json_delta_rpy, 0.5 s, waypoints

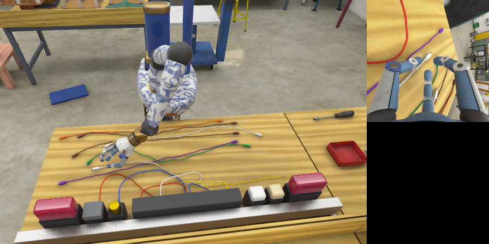R 499 -272 54, 19 -80 -57, -79 -47 40, 28, tips 0 -22 147, 19 11 146, -19 11 146. Base. Camera 1170 -39 962, -69 10 -72, 12 99 2

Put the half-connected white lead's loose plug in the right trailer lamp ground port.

{"arm": {"position": {"x": 0.4, "y": -40.2, "z": -20.2}, "rotation": {"roll": 0.0, "pitch": 0.0, "yaw": -0.9}, "thumb": {"thumb_x": 0.0, "thumb_y": 0.1, "thumb_z": 0.0}, "index": {"index_x": -0.1, "index_y": 0.0, "index_z": 0.0}, "middle": {"middle_x": -0.6, "middle_y": -0.3, "middle_z": 0.1}}, "base": {"forward": 0.1, "left": 0.2, "turn_left": 0.0}}
